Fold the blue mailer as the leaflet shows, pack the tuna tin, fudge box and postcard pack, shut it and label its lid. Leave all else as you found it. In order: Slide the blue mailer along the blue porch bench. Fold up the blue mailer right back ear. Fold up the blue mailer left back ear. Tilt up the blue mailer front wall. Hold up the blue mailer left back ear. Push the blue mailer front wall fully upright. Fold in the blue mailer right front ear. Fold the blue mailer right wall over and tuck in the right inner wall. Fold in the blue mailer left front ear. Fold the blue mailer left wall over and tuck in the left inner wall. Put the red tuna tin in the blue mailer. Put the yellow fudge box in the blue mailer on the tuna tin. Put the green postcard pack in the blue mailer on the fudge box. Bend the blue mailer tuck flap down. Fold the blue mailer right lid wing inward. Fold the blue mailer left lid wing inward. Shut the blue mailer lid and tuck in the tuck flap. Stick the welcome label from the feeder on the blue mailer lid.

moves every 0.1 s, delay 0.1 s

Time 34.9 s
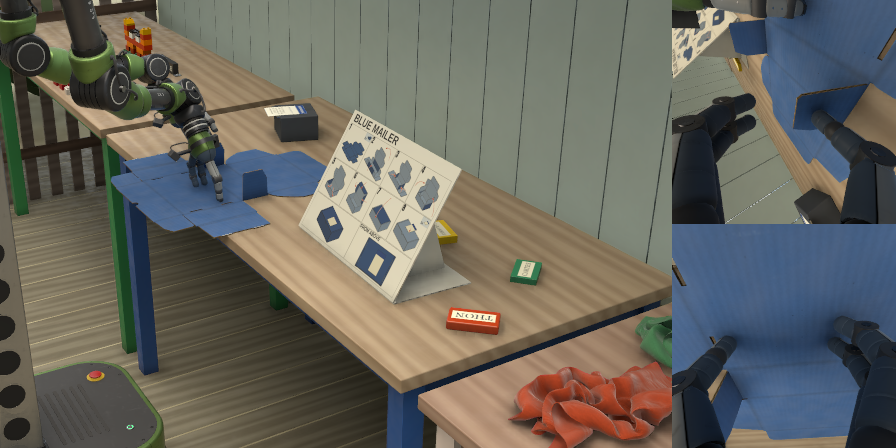C525 R424747831510599508446499584094t500443645i512555645m488553647e378661766 L414728873573550454473584547055t500537645i512464646m488464646e310664839

Ri500500502 L423503474498478516500
Rt500502500i500500501 L424504467497477516500
Rm500501500 L431507457497474515500
L439510449496473513500
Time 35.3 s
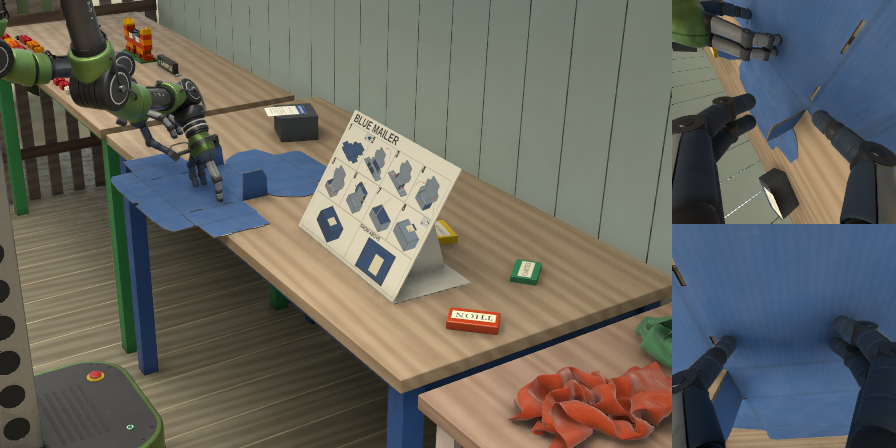C525 R424747831511599508446499584094t500443645i512555645m488554647e378661767 L386730864573563473446577533055t500537645i512464646m488464646e290659823

L454511447496474509500
L466511450497477506500
L476511454497479503500
L481513457497481503500
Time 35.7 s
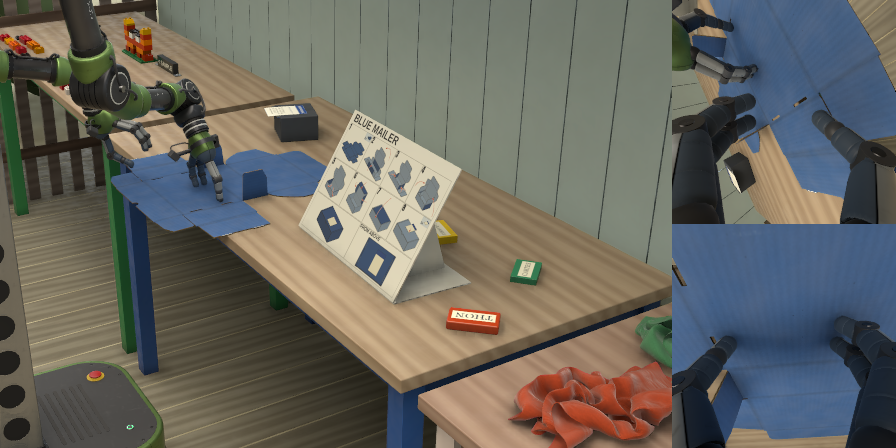C525 R424747831511599509446499584094t500443645i512556645m488554647e378661767 L374733850572568489433573516055t500537645i512464646m488464646e268651827

L483517460497483502500
Rt500501501m500501500 L484521461497484502500
L488525467498486502500
L498533480499490501500
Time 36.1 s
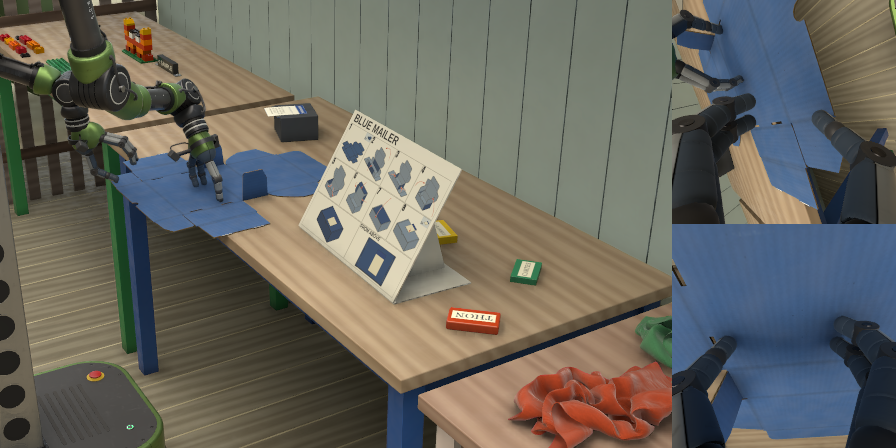C525 R424747831511599508446499584095t500443645i512555645m488554647e378661767 L368739837572570501430572501055t500537645i512464646m488464646e265650852

L510536496499494501500
L522525509
L527507514499500501500
L523488513500502501500
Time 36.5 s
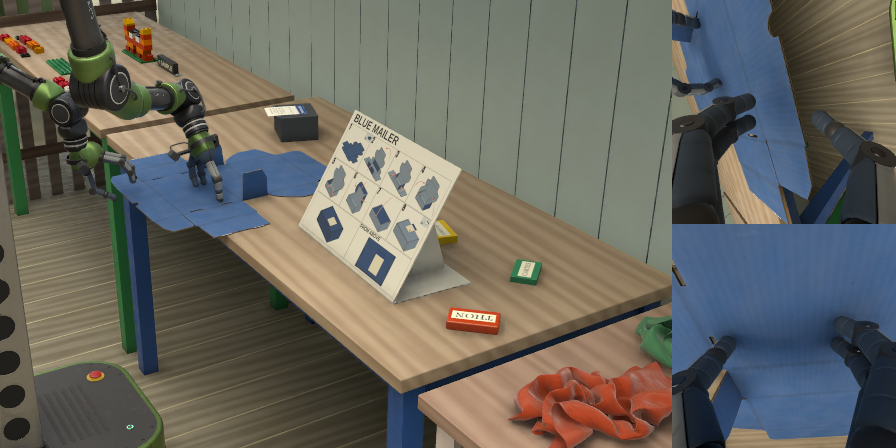C525 R424747831511599508446499584095t500443645i512555645m488555647e378661767 L371748835571570505430571495055t500537645i512464646m488464646e272654850

L516477509500503502500
L511470506500505503500
L513466506500506503500t500498500
L519464509500508504500t500496500
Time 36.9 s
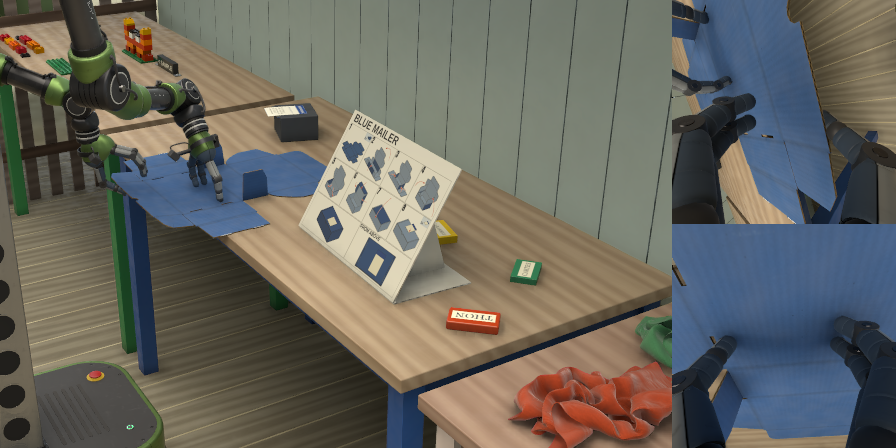C525 R424747831511599508447499585095t500443645i512555645m488555647e378661767 L375742838569572502428569497059t500541645i512464646m488464646e272654844

L526465512500509505500t500494500
L534471516500509505500t500493500
L539479519501509506500t500492500
L542490522501509506500
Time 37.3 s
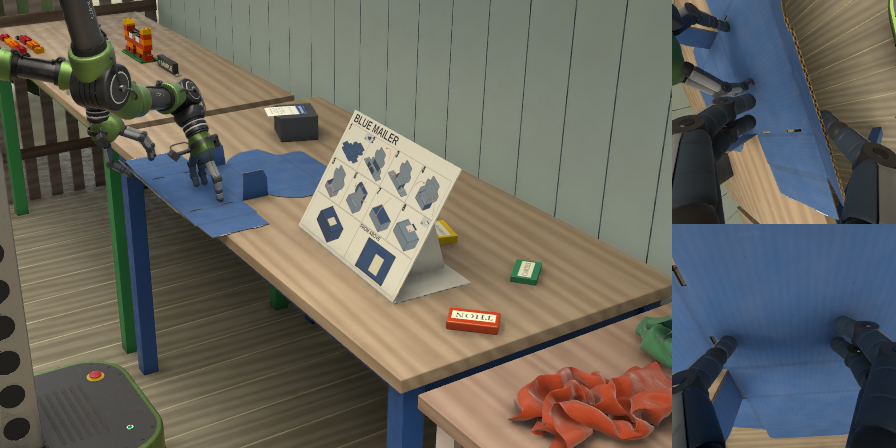C525 R424747831511599508448499585095t500443645i512556645m488555647e378661767 L382732842565576496424565504060t500541646i512464646m488464646e278657839

L542499522501509506500t500491499
L536506519501508505500t500491499
L528508514501506504500
L518507509t500492499
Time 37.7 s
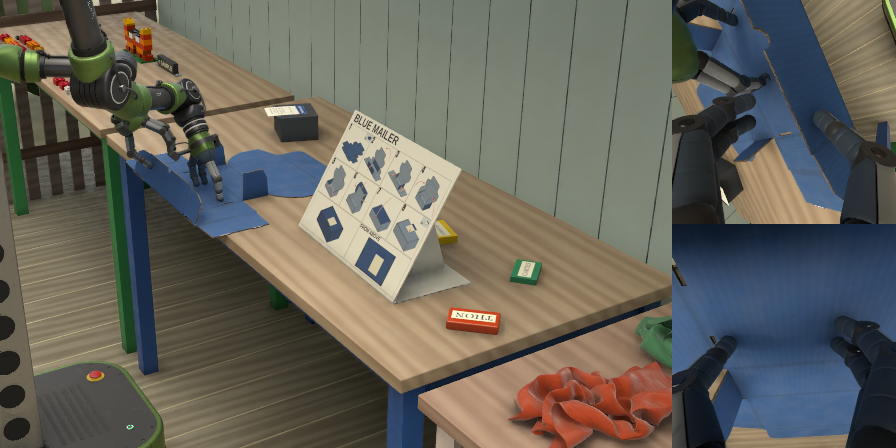C525 R424747831511599508448499585095t500443645i512556645m488555647e378661767 L394731848559580490421560512055t500537645i512464646m488464646e293661838

L508502503501501500500
L495494496500498498500
L483484490500496495500t500498500
L469475484500493494500
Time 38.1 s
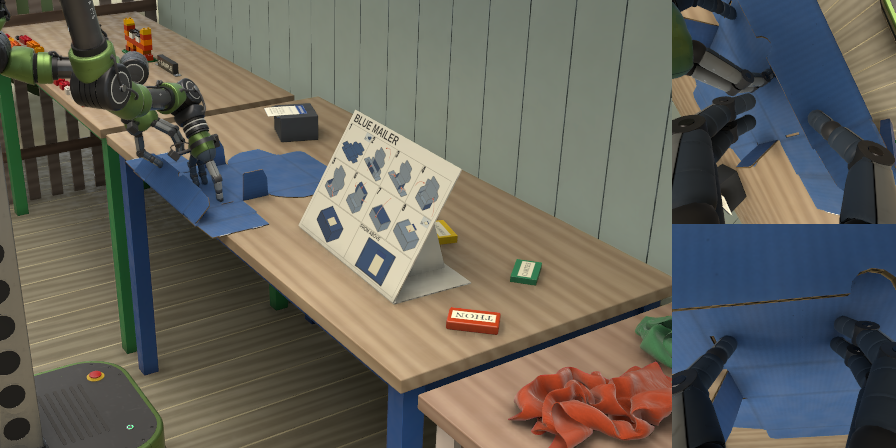C525 R424747831511599508448499585095t500443645i512556645m488555647e378661767 L395730848559580491421560512051t500532645i512464646m488464646e292661837

L462469482500493493500t500501501
L464468486500494495500t500501501
L472473492500496496500t500502500
L484483496t500502500
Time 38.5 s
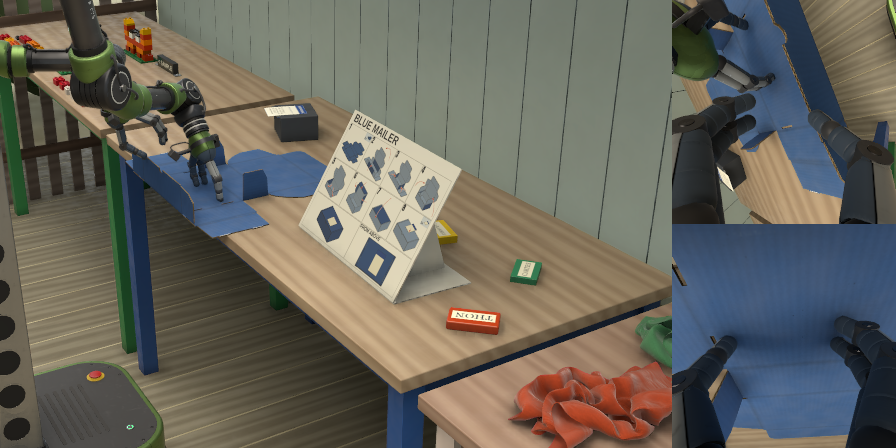C525 R424747831511599508448499585095t500443645i512556645m488555647e378661767 L384722844564577495424564507052t500533646i512464646m488464646e276656837

Lt500503500
hold
hold
L501500500
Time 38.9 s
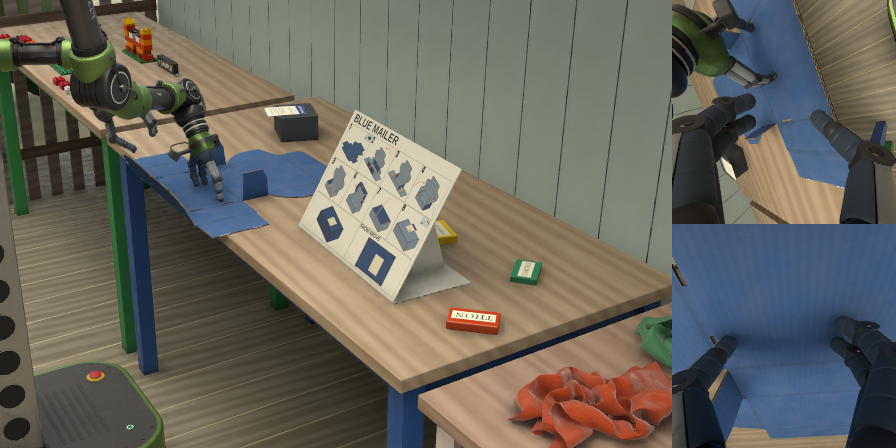C525 R424747831511599508448499585095t500443645i512556645m488555647e378661767 L381718843565576496425565506054t500536646i512464646m488464646e274655838

Lt500502500i500499500m500499500
L501500503496497501500t500510500i500490500m500490500
L502500506492492501500t500519500i500482500m500482500
L503499512484484501500t500525500i500475500m500476500
L505498517477476501500t500524500i500475500m500473500
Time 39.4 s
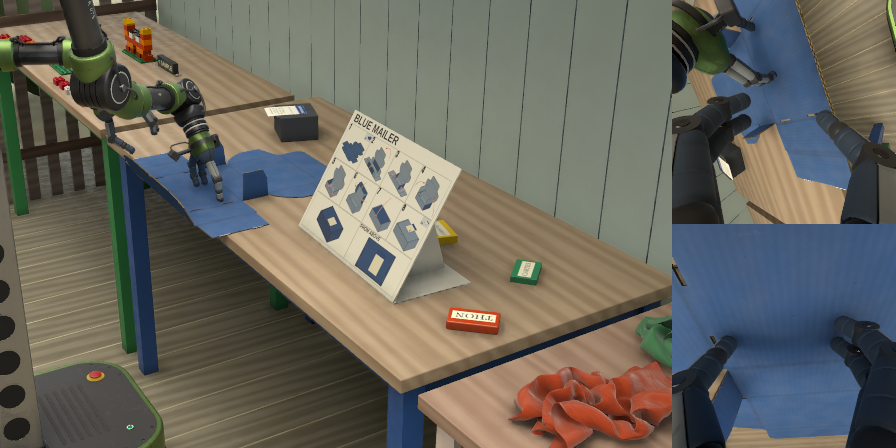C525 R424747831511599508448499585095t500443645i512556645m488555647e378661767 L382718845565576495424565499080t500549646i512452647m488452647e275655834

L506497522471470501500t500519500i500478499m500479500
L507497524468467502500
L506497525467466502500t500507500m500494500
L507497525467466502500i500498500
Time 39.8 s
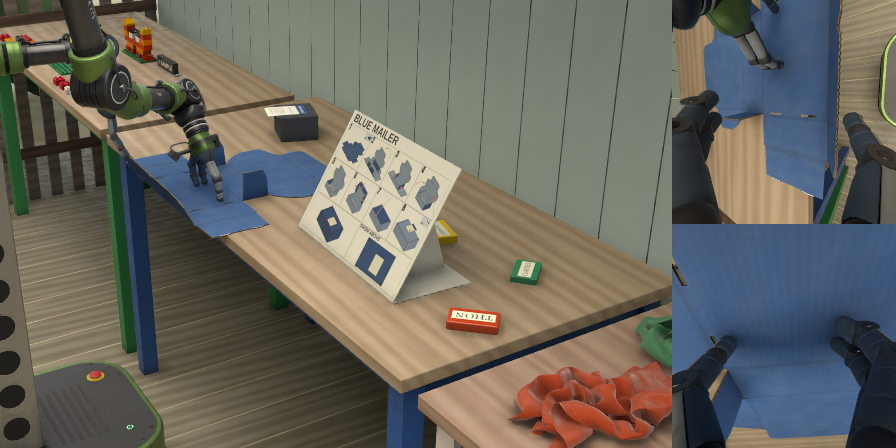C525 R424747831511599508448499585095t500443645i512556645m488555647e378661767 L383718851566575492431556455126t500572646i512427646m488428647e284658825

L509498526467466502500m500499500
L513499527466467502500
L527504531467474503500
L545510534469484504500
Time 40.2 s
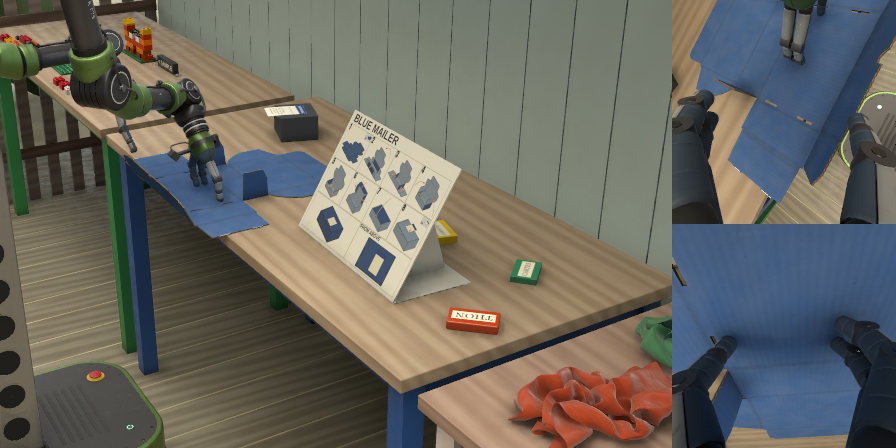C525 R424747831511599508448499585095t500443645i512556645m488555647e378661767 L386717860567573489455530416126t500575646i512426646m488426647e295661824

L563517535476499505500
L575522532484513504500
L574526526491521503500
L567528519494522502500
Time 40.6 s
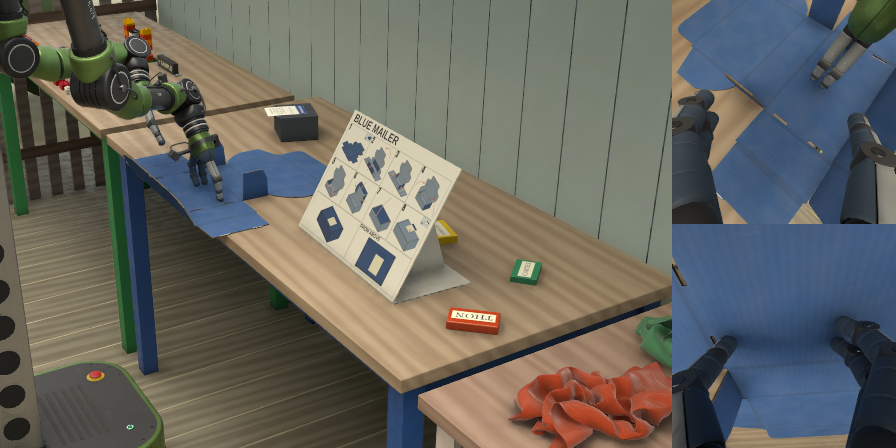C525 R424747831511599508448499585095t500443645i512556645m488555647e378661767 L406723870564571471455504411126t500575646i512426646m488426647e321663848

L551531512497518501500
L531537504498512501500
L514540498
L503539495
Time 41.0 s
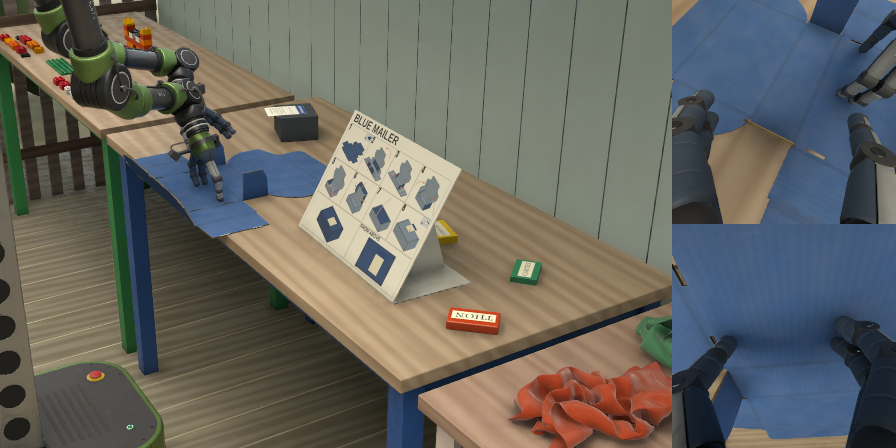C525 R424747831511599508448499585095t500443645i512556645m488555647e378661767 L422733874556570456438500421126t500575646i512426646m488426647e343655865

L499531495t500500499
L499519497
hold
hold
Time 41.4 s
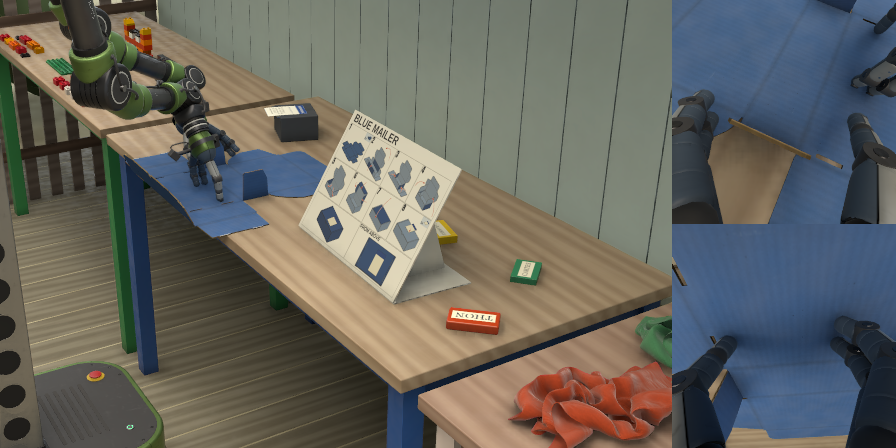C525 R424747831511599508448499585095t500443645i512556645m488555647e378661767 L422743873555570455437500422126t500575645i512426646m488426647e348652869

L500500499
hold
hold
L496500497
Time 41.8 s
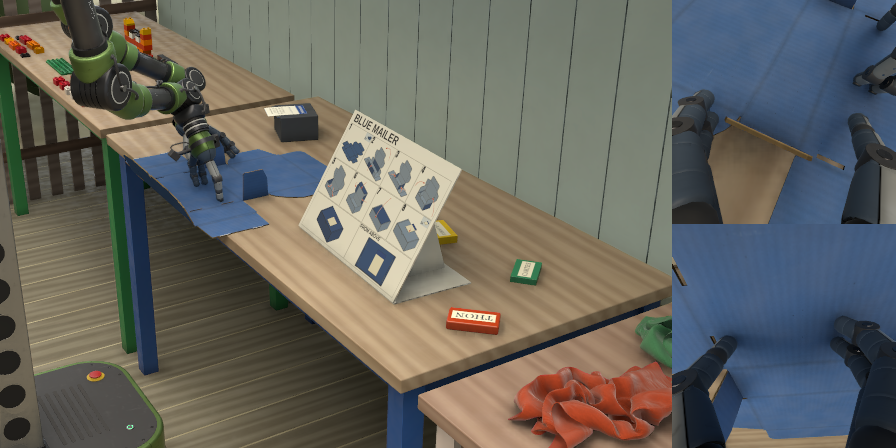C525 R424747831511599508448499585095t500443645i512556645m488555647e378661767 L422743873555571456437500422126t500575645i512426646m488426647e348652869

L491500494
L487500492
L485498490
L486492489500498500500
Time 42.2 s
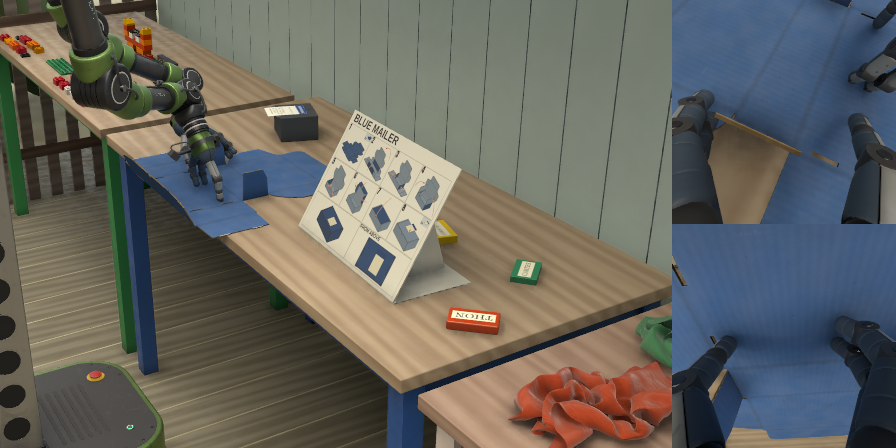C525 R424747831511599508448499585095t500443645i512556645m488555647e378661767 L419743871555571456437500422126t500575645i512426646m488426647e343655865

L485486488500497500500
L484481486499496500500
L483480484499496501500i500503501
L482482482499495501500i500505502
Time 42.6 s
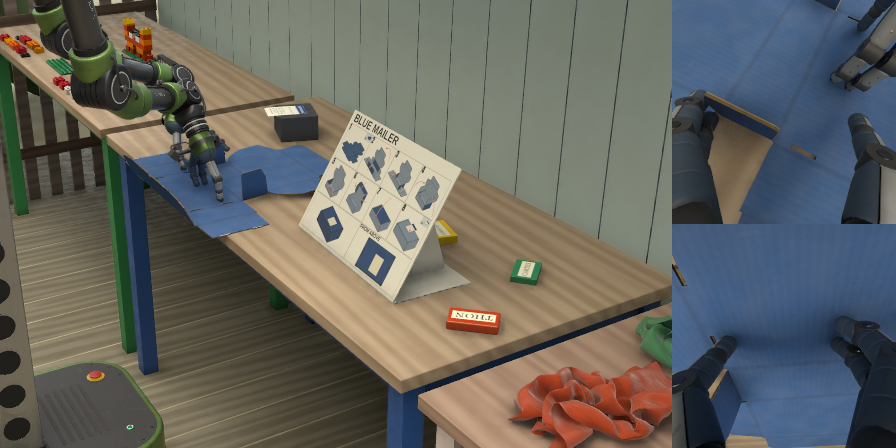C525 R424747831511599508448499585095t500443645i512556645m488555647e378661767 L415739868556571457440500420126t500575645i512422645m488426647e333660857

L482483481499495501500
L482486480498495500500i500501501
L482487480497495501500
L481490479496496502500
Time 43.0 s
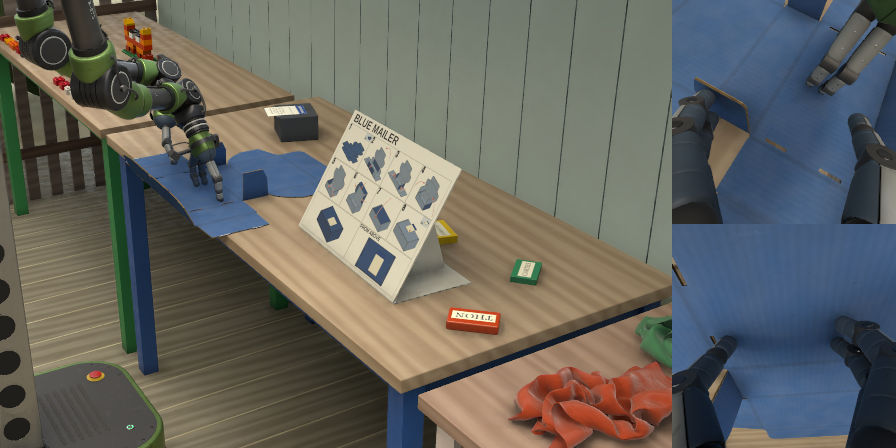C525 R424747831511599508448499585095t500443645i512556645m488555647e378661767 L409733862558571460445498417126t500575645i512426647m488426647e322663848

L481492479495497502500
L482496478494498503500
L483498478493498503500
L486501480493498503500
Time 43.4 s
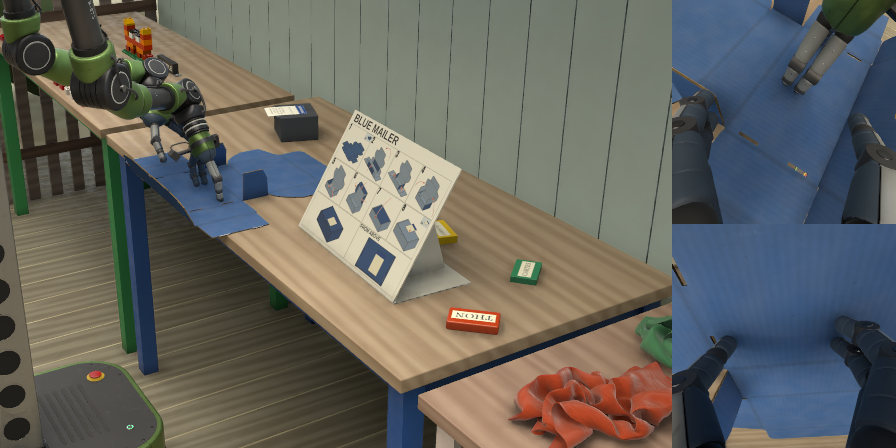C525 R424747831511599508448499585095t500443645i512556645m488555647e378661767 L402731855557570458448492415126t500575645i512426647m488426647e316664843

L488503483493498503500
L491506487491498503500
L493507490489498504500
L496506494491498503500
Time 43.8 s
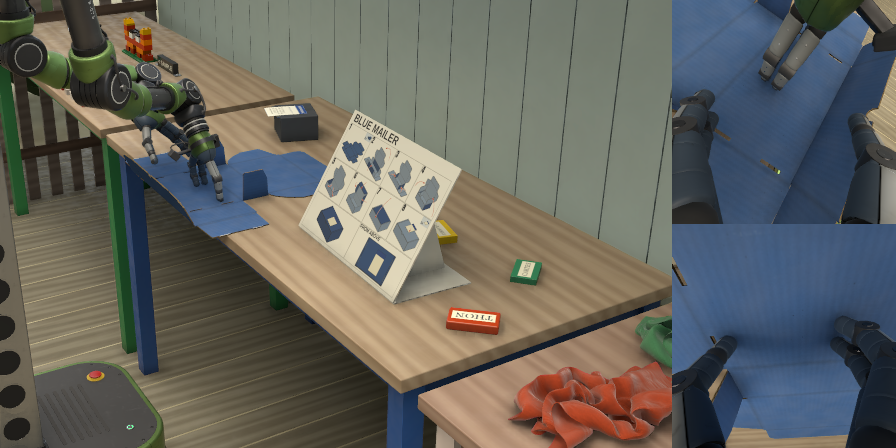C525 R424747831511599508448499585095t500443645i512556645m488555647e378661767 L398732849556568453450482415126t500575645i512426647m488426647e314664842

hold
hold
hold
hold
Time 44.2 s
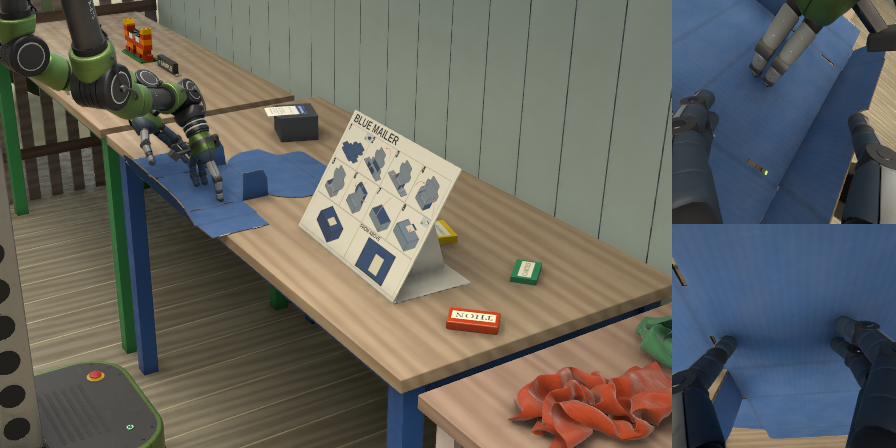C525 R424747831511599508448499585095t500443645i512556645m488555647e378661767 L398733848555566450452476416126t500575645i512426647m488426647e315664842

L498500511503501499500
L496501523506501498500
L495502537511501496500
L497503545513502495500
L509505548513503495500
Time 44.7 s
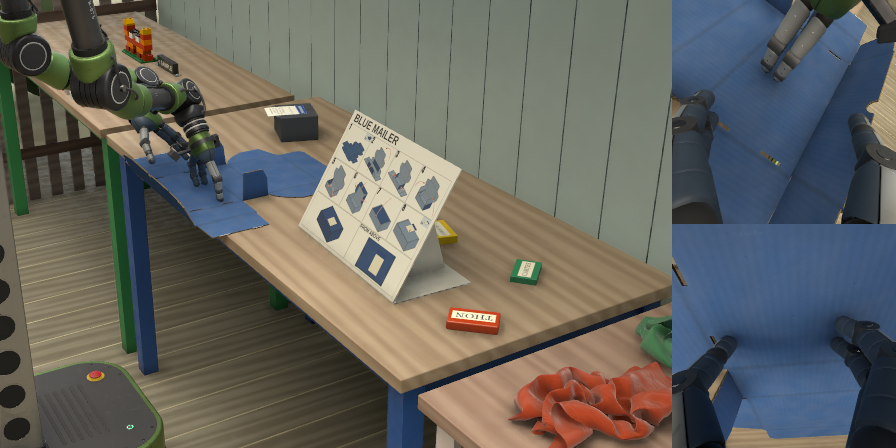C525 R424747831511599508448499585095t500443645i512556645m488555647e378661767 L397734856557568454451484415126t500575645i512426647m488426647e316664844

L523507546510505496500
L538508542508506497500
L546509537506506498500
L550509533504507498500
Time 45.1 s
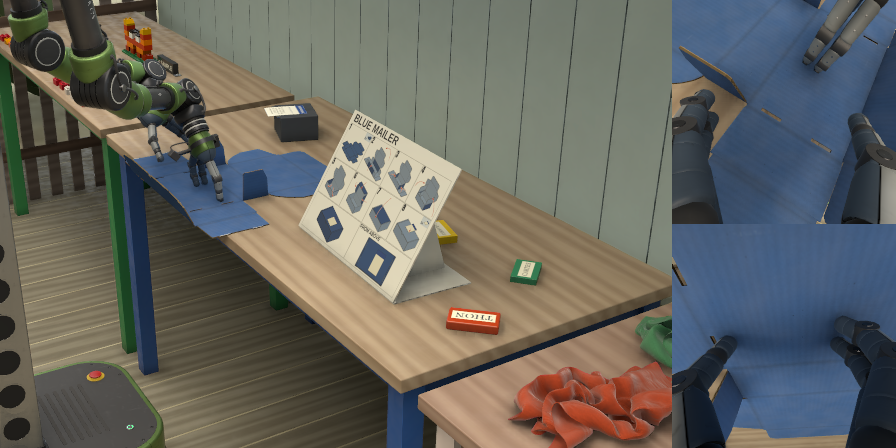C525 R424747831511599508448499585095t500443645i512556645m488555647e378661767 L404736871558570459445496416126t500575645i512426647m488426647e328661856

L548510527503507499500
L536510512502508499500
L523510496501508500500
L511510484500508501500
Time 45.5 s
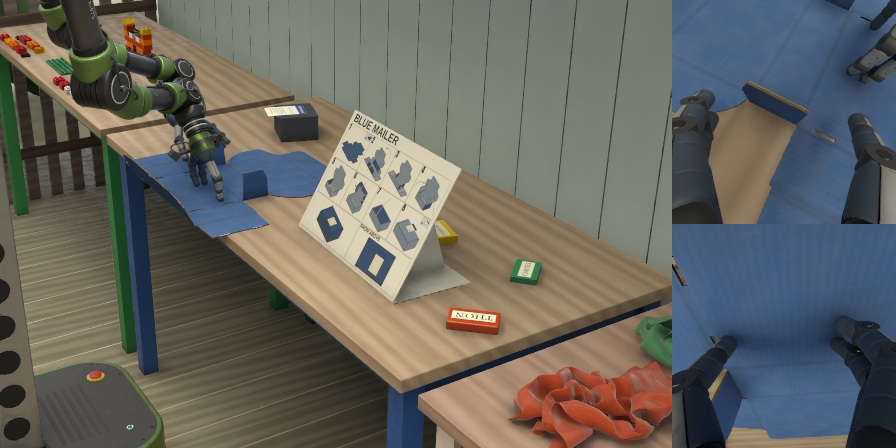C525 R424747831511599508448499585095t500443645i512556645m488555647e378661767 L418739879556570456439499421126t500575645i512426647m488426647e345653869

L506509481499507501500
L503506485499505501500
hold
hold
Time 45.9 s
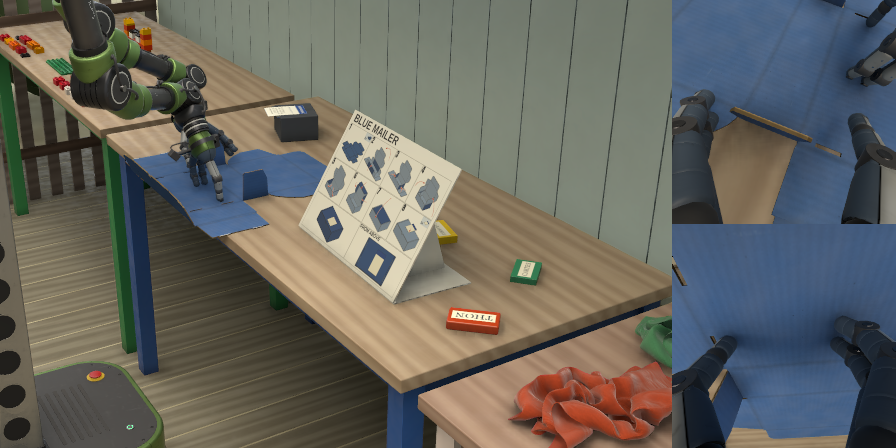C525 R424747831511599508448499585095t500443645i512556645m488555647e378661767 L420742873552570451433498426126t500575645i512426647m488426647e350650871

hold
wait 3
L499500499
hold
hold
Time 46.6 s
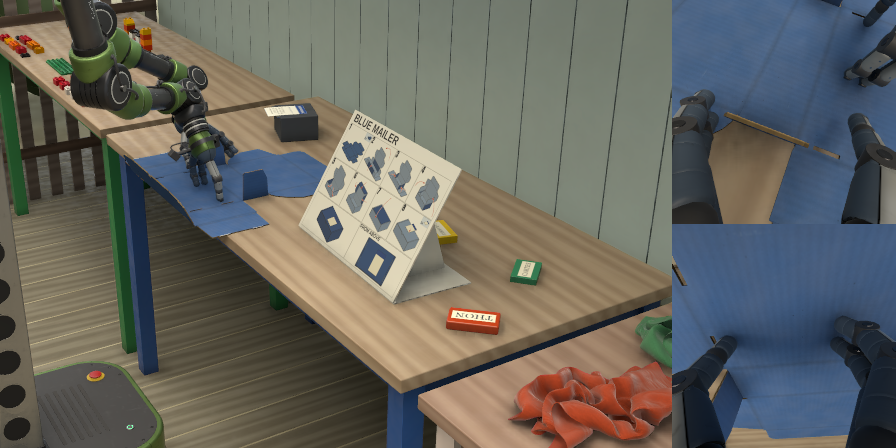C525 R424747831511599508448499585095t500443645i512556645m488555647e378661767 L420742873551570451433498426126t500575645i512426647m488426647e350650871

hold
hold
L496499498499502502500
L491497497497504503500
L487495495497506503500
